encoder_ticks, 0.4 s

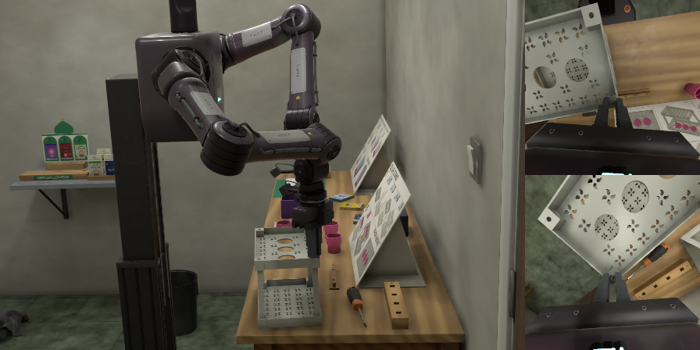R joints 45 55 -67 110 -83 -28 173, 378 -225 193, 0 1 -100, 57 82 1, 10. L joints 112 -11 -146 107 -28 6 -172, 357 10 192, 0 0 -100, 22 98 0, 12. Torso joints 932. Base. Camera 419 -1874 787, -9 97 -23, 100 8 -5
2562,2669,1288,3300,1099,1729,4017,10,3318,1923,389,3264,1732,2120,88,12,932,0,0,2048

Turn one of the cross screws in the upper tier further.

2604,2675,1234,3303,1122,1741,3925,21,3296,1954,416,3264,1691,2103,160,21,931,0,0,2048
